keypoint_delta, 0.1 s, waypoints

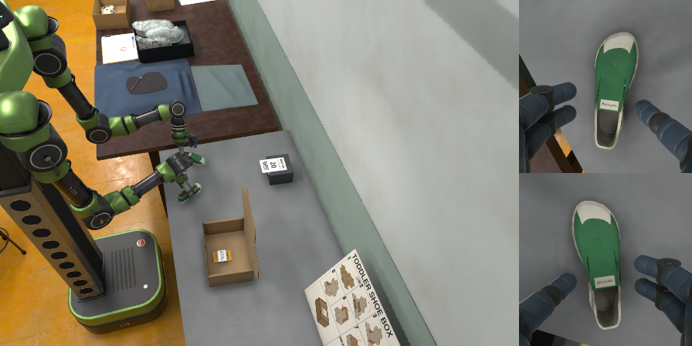R -286 1395 1050, 25 97 2, 72 -17 -67, 52, tips 0 -35 145, 12 34 147, -12 34 147. L -295 1381 1267, 24 96 10, -29 17 -94, 52, tips 0 35 145, 12 -34 146, -12 -34 147. Base. Camera 1444, 2 77 64, 100 -3 0

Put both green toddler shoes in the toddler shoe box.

R500511500502500496496502502t500500501i500499500m500499500 L502524498493503499497501507t500501500i500500500m500500500 B500500500
